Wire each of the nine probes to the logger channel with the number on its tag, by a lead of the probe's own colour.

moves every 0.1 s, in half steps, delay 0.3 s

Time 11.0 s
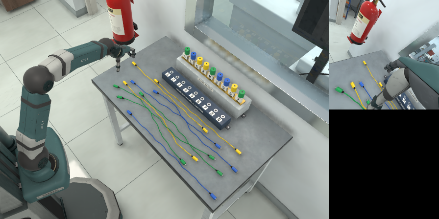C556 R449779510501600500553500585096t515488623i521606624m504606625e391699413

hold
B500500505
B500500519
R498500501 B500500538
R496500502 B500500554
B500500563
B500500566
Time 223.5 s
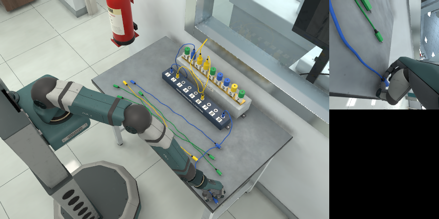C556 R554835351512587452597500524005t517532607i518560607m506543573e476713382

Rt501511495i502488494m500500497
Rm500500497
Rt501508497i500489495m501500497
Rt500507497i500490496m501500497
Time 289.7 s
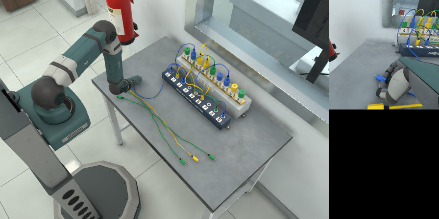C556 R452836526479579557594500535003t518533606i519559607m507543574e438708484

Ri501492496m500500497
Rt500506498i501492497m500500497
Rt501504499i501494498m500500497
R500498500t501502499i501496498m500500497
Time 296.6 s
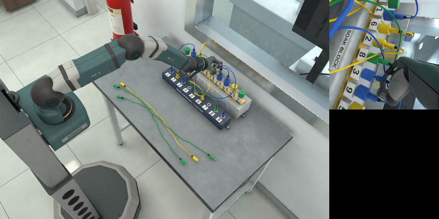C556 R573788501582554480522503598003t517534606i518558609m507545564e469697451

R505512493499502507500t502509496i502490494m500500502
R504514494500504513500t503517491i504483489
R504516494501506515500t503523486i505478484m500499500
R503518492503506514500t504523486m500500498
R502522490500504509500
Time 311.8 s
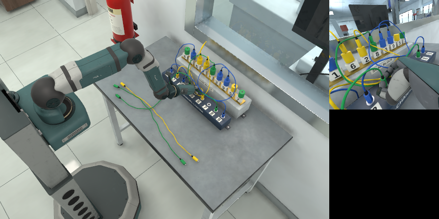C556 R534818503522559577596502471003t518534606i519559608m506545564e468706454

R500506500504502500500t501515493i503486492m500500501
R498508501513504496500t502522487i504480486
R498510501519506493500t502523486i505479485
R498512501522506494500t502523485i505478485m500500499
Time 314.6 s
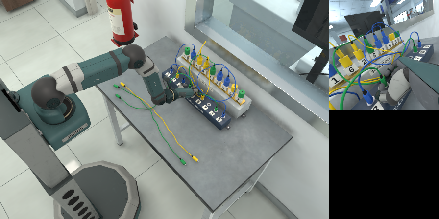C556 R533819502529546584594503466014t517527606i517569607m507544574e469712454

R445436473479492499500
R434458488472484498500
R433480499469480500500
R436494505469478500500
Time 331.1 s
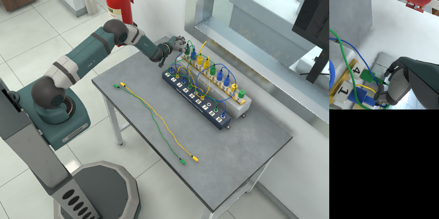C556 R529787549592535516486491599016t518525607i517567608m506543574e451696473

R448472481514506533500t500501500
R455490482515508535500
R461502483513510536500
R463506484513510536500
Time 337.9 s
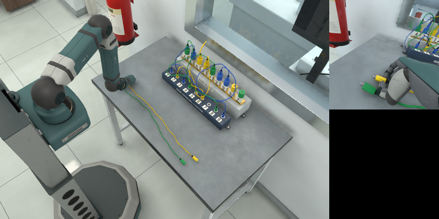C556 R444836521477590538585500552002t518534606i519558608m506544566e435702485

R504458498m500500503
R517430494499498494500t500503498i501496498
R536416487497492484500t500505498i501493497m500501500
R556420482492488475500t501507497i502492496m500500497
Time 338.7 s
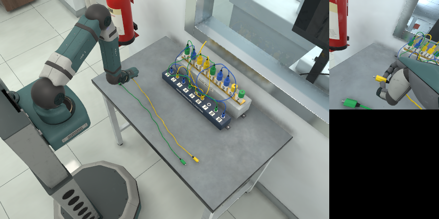C556 R453818518487593533581491558002t518534606i519557608m506544568e437686480

R578458473484484468500m500501498
R578458473484486468500m500501498
R578460473482486469500
R578462473482486467500t500505498i501495498
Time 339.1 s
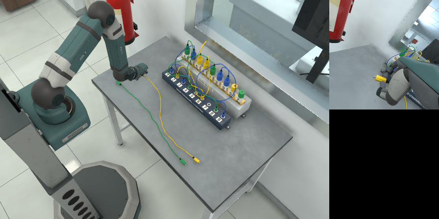C556 R470808512507597523570479568002t518534606i519557608m506544564e443677471

R578466473480486468500
R578468473480486468500
R578472473479488470500
R578478473479488470500
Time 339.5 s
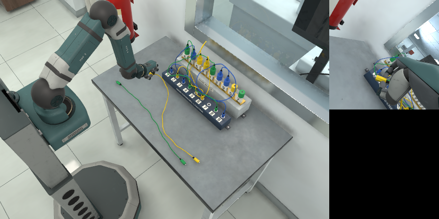C556 R487800506527595512557473578003t518534606i518557608m506545563e447671464

R580482472476488469500t501504498
R582488471474488470500i501496498m500500501
R583494470474488470500t500504498
R583502470475490472500
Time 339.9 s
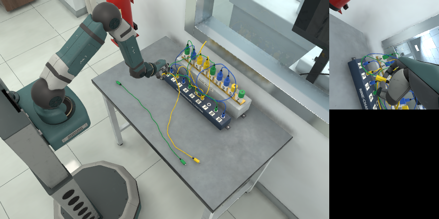C556 R504794501547588502543475587003t518534606i518558608m506545563e450668458

R585510470475490472500m500500501
R587518469473490473500
R587526469472490474500
R574542473475492476500
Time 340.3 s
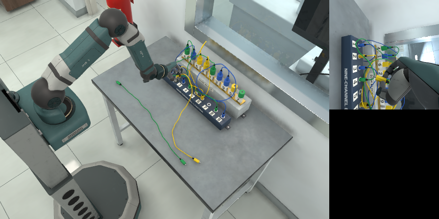C556 R522793494565576491531484594003t518534606i519558608m506545564e456672454

R555562480482494482500
R532574489488496490500
R513572496496498495500
R502552499
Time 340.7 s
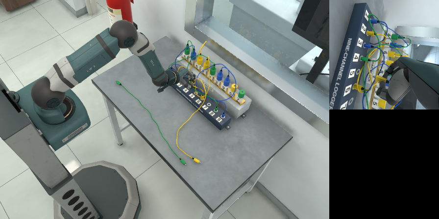C556 R539800488578561483523497597003t518534606i519558608m506545564e464682451

R497524499
hold
R498500501500500500500
hold
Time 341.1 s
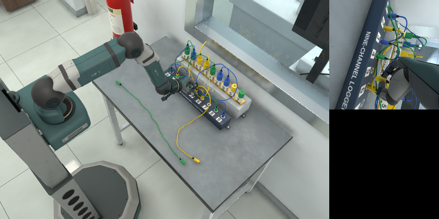C556 R543812487580557482522500597003t518534606i519558608m506545564e468696452

hold
hold
hold
hold
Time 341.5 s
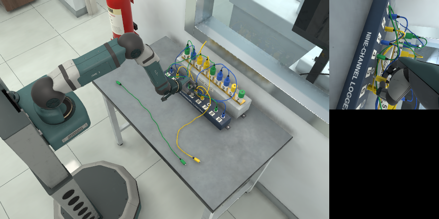C556 R542812487580557482522500597003t518534606i519558608m506545564e468697452

hold
hold
R502502499504504505500
R503504501509508509500
R501504502513510514500
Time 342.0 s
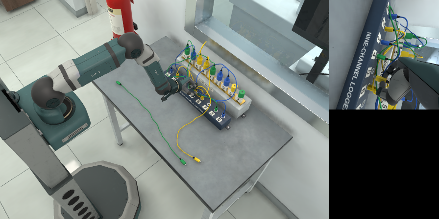C556 R542812487580557482522500597003t518534606i519558608m506545564e468697452

R502504504517512516500
R504506503518514518500
R504508503517514516500
R504510505513510514500
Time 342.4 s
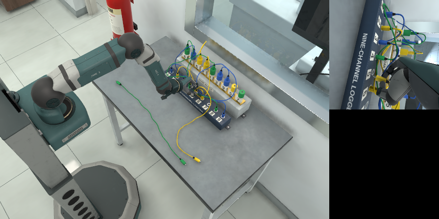C556 R542813488574564482528495596003t518534606i519558608m506545564e468697452

R504510505509506509500
R502506504
R501504502501500502500
R500500500500500500500
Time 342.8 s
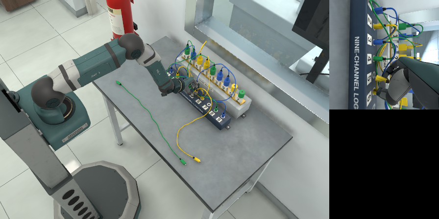C556 R543815489565574483537488592003t518534606i519558608m506545564e468697452

hold
hold
R508500503
R515500508
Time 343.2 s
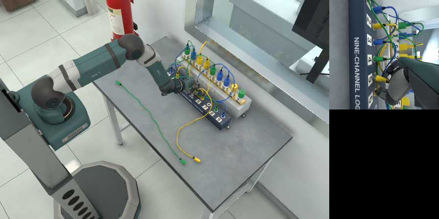C556 R543816489564575483538487592003t518534606i519558608m506545564e468698452

R518500509
R518500509
Ri500495498m500500499
hold
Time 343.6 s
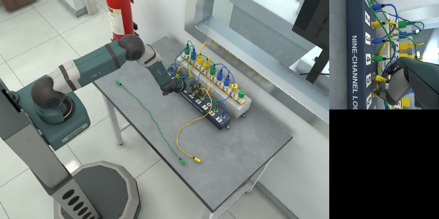C556 R545816490564575483538487592003t518534606i519558608m506545564e469699452

hold
hold
R503504501
R503508501497498499500
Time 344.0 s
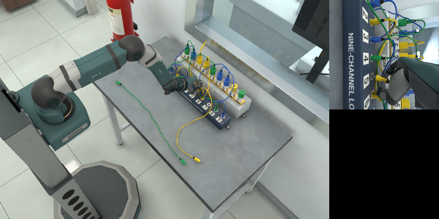C556 R547816491564575483538488592003t518534606i518558608m506545564e469700452

R500510500
R500510500m500500501
hold
hold
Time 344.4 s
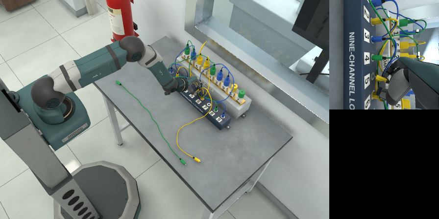C556 R547817491565574483537488592003t518534606i518558608m506545563e469700452

hold
R496504500495494489500
R492504502491488478500t501506497i501493496
R488504503493490481500t502514493i503486492m500500501
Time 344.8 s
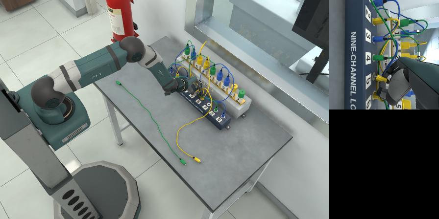C556 R547817491565574483537488592003t517534606i518558608m506545564e469701452

R488504503t503521488i505480486
R486506503500498500500t504523486i505478484m500500499
R486506503i505479485
R487508502
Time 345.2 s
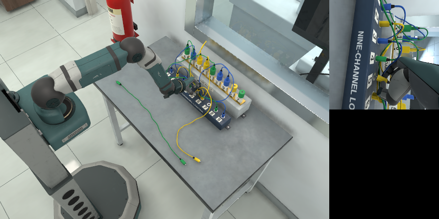C556 R546817491573566484531488594002t517534606i518557608m506545564e469703453

R489512501
Rm500500499
R498508496
hold
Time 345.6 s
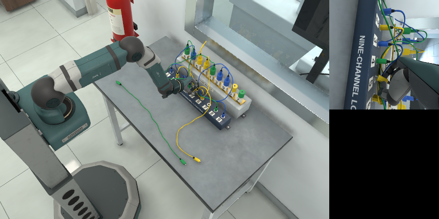C556 R544817492573566485530488595000t515535605i519556607m506545564e468702453

hold
hold
hold
hold
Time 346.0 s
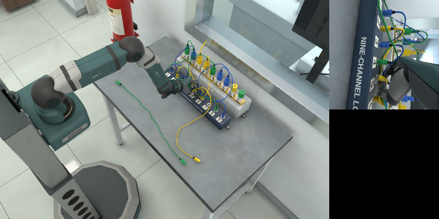C556 R543818492573567485530488595001t516535606i519556607m506545563e468703454

hold
hold
hold
hold
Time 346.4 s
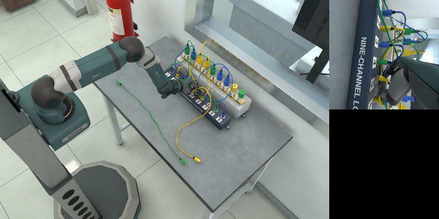C556 R543818492573567485530488595001t516535606i519556607m506545563e468703454

hold
hold
hold
hold
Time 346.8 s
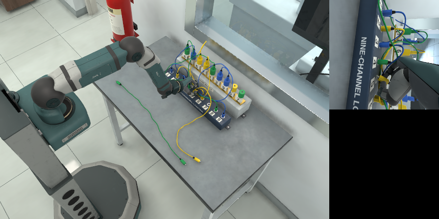C556 R543818492573567485530488595001t516535606i519556607m506545563e468703454

hold
hold
hold
hold
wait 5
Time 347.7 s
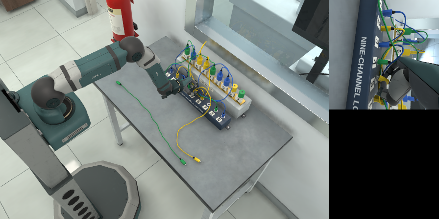C556 R543818492573567485530488595000t516535605i519556607m506545563e468703454

hold
hold
hold
hold
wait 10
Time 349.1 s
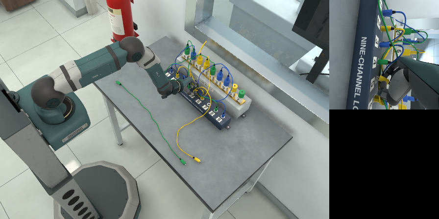C556 R543818492573567485530488595000t516535605i519557608m506545563e468703454

hold
hold
hold
hold
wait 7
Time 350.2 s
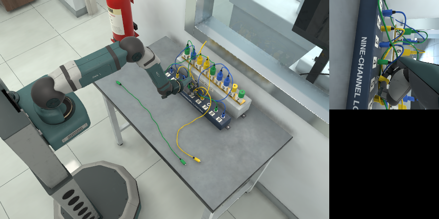C556 R543818492573567485530488595000t516535605i519557608m506545563e468703454

hold
hold
hold
hold
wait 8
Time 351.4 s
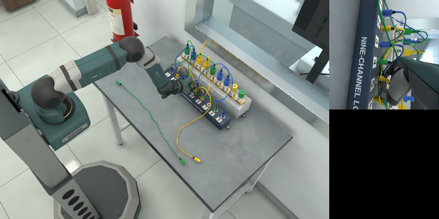C556 R543818492573567485530488595000t516536605i518557608m506545563e468703454

hold
R495478494t505521488i505479485m500500501
R488454488501502502500t504514494i503486492m500499504
R474444488508506507500t503505500i501496498m500501507
R463450489515510513500t502501501i500501499m500499510
R459468493521512516500
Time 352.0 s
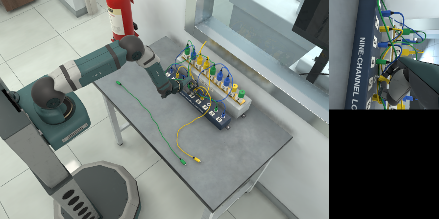C556 R542815492573567485530488595000t515536605i518557608m506545563e468701453

R457488499525514519500t502502500m500499504
R455500500526516521500t501503500m500500502
R455502500526516521500t501502499
R455502500528516520500t501505498i501496498m500500499
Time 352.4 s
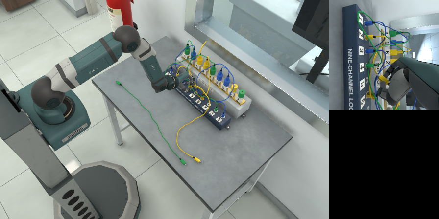C556 R534807490565575489538480590003t517534607i518560609m506543573e465689452

R456502501528516520500t500507496i501493497m500500497
R456502501526516521500t501510494i502490494
R456502501526516521500t501511494i502490494m500500497
R456504501526516521500i502490495m500500497
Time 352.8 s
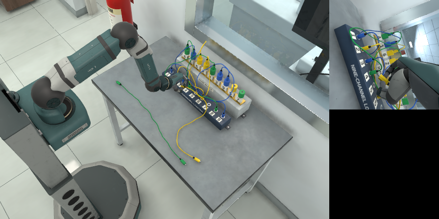C556 R524808490553585498552470580002t518535607i518560608m506543573e464685453

R456504501524516522500m500500497
R457504503524516522500m500500497
R456506506526516521500m500500497
R457508508527518523500t502509496m500500497
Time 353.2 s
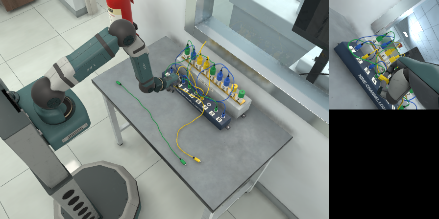C556 R514809491540591509566465566000t517536606i519559608m506543569e462684454

R457512508525518524500
R458514509524516522500t501508496i501491495m500500497
R459514511524516522500t501507497i501492496m500501498
R462518514523516524500
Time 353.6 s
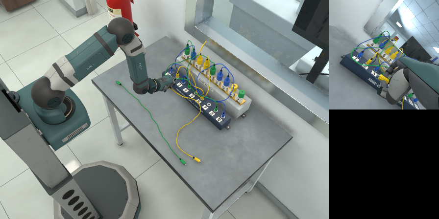C556 R505810493526594522579466551000t517536606i519559608m506543566e461683456

R463520516523516524500m500501499
R463524520523516524500m500501499
R464528522523516524500
R466530526523516524500t502507497
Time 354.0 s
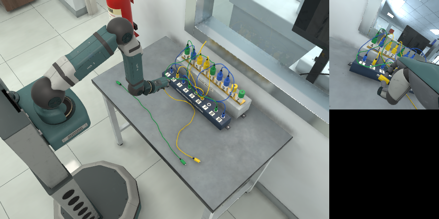C556 R496814496514592536590473535001t517536606i518559608m506544563e460685459

R467532527523516524500
R467536527523516524500
R468540525520516523500
R475546521516512519500
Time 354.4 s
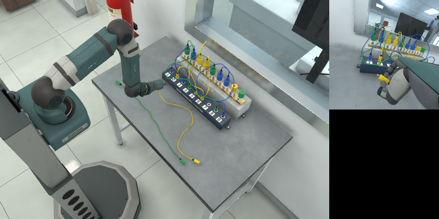C556 R488819501503587550597485520001t517536606i518559608m506545563e458691464

R483552515511508514500
R490552507
R495542503t501505497i501494497
R500524500500500500500t500502499i500498499
